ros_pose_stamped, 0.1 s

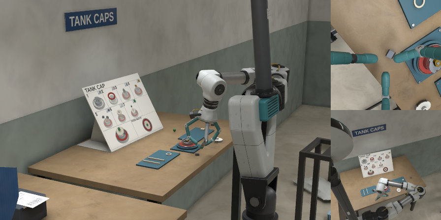R 361 -275 27, 23 -5 -97, 50 -85 17, 31, tips 0 -22 168, 19 11 168, -19 10 168. Base. Camera -501 1575 731, 47 -85 -25, -87 -48 0
pose: {position: {x: 0.3611, y: -0.2747, z: 0.0273}, orientation: {x: 0.957, y: 0.266, z: 0.105, w: 0.057}}
gripper: {position: 0.0307}
thumb: {thumb_x: 0.0000, thumb_y: -0.0219, thumb_z: 0.1677}
index: {index_x: 0.0188, index_y: 0.0106, index_z: 0.1676}
middle: {middle_x: -0.0190, middle_y: 0.0104, middle_z: 0.1676}
base: {forward: 0.0000, left: 0.0000, turn_left: 0.000}

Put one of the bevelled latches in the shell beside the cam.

pose: {position: {x: 0.3664, y: -0.2755, z: 0.0142}, orientation: {x: 0.961, y: 0.267, z: 0.061, w: 0.031}}
thumb: {thumb_x: 0.0000, thumb_y: -0.0219, thumb_z: 0.1678}
index: {index_x: 0.0192, index_y: 0.0102, index_z: 0.1675}
middle: {middle_x: -0.0191, middle_y: 0.0106, middle_z: 0.1675}
base: {forward: 0.0002, left: 0.0000, turn_left: 0.000}
